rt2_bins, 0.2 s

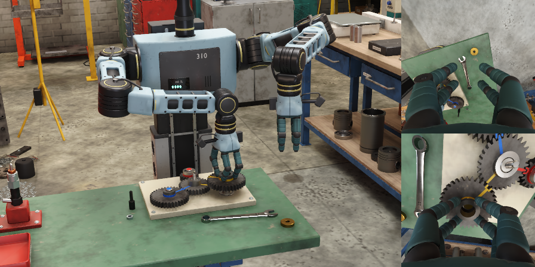R 380 41 80, 0 0 -100, -98 -22 0, 21, tips 19 -19 130, 19 19 130, -19 17 130, -19 -18 130. L 555 164 227, 0 0 -100, 96 -30 0, 37, tips 19 27 131, 19 -27 131, -19 -26 131, -19 27 131. Base. Camera 1954 -373 796, -92 20 -34, 23 97 -4

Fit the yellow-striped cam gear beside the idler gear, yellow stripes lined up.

0 128 128 124 128 128 128 240 128 128 128 128 128 128 128 128 128 128 128 128 128 128 128 128 128 128 170 128 128 128 128 128 128 128 128 128 128 128 128 128 128 128
